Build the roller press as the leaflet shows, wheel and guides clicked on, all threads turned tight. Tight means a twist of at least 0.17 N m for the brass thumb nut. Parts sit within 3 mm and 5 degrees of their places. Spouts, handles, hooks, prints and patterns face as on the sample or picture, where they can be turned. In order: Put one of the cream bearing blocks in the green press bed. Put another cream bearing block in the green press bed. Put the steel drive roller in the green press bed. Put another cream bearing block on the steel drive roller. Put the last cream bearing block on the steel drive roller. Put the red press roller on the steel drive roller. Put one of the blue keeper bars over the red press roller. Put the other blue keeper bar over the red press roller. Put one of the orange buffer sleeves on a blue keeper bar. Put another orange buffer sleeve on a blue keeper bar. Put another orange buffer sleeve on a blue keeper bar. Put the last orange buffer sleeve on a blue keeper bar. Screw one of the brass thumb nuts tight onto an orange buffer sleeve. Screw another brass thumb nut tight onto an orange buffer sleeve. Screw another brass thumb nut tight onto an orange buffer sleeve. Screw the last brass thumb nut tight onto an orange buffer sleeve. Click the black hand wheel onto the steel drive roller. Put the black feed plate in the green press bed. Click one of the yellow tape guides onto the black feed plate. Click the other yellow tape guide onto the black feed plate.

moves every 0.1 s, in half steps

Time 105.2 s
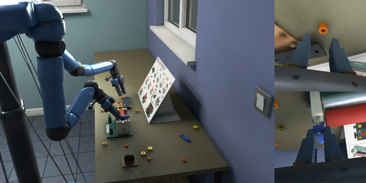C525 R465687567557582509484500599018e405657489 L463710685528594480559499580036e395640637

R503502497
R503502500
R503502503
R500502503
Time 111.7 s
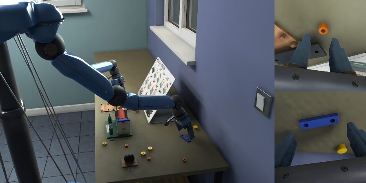C525 R559712555530594517450500587094e469633520 L463710685528594480559499580036e395640637

R497528500500498500500
R499530499
R500524500
R500512500
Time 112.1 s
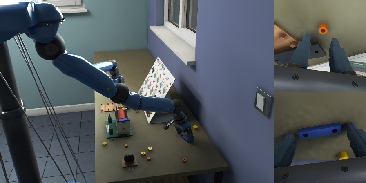C525 R558718555530594517450500586094e472630521 L463710685528594480559499580036e395640637

hold
hold
R500498500500500500475
hold
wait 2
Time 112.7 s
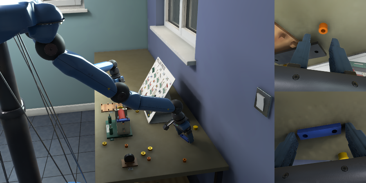C525 R558718555530594517450500586081e472630521 L463710685528594480559499580036e395640637

hold
hold
R499496501
R496474501500500500491
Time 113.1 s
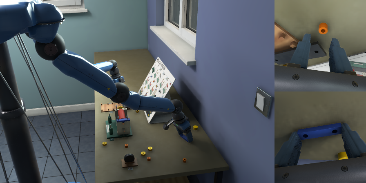C525 R558717555530594517450500586074e472630521 L463711685528594480559499580036e395640637

R487454504499496501500
R462452519499486501500
R432460534497476503500
R414466544496470504500
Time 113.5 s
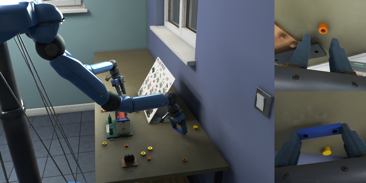C525 R548707560526595519439501579074e461640520 L463710685528594480559499580036e395640637

R407470549496466504500
R407472549497464503500
R407472549499464504500
R404472549499466504500
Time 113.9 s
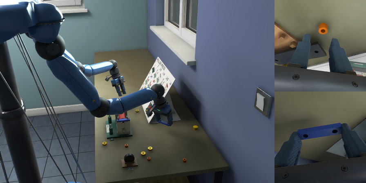C525 R530701570519596522422501563074e448647520 L463711685528594480559499580036e395640637

R404472549500466503500
R406472550500464503500
R407472549500464503500
R407472549500464503500
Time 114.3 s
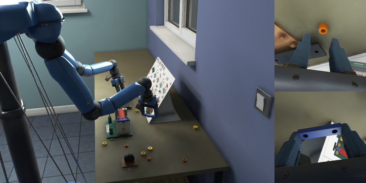C525 R509695581512596526408500540074e438651520 L463710685528594480559499580036e395640637

R406472550501464501500
R404472549503466503500
R404470549504466501500
R407470549504464501500
